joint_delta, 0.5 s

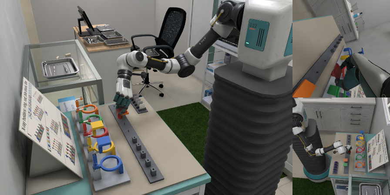R joints 17 30 98 62 -79 -82, 521 -300 112, 46 -6 -89, 17 99 3, 20, tips 15 22 124, 16 70 125, 7 45 63, -10 43 56, -22 42 51. Torso joints 448. Base. Camera 916 563 686, -46 -75 -48, -85 53 -1

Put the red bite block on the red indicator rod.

R706404344415416482485t501515497i501487497m500500500r500499500l501499501 B500500500
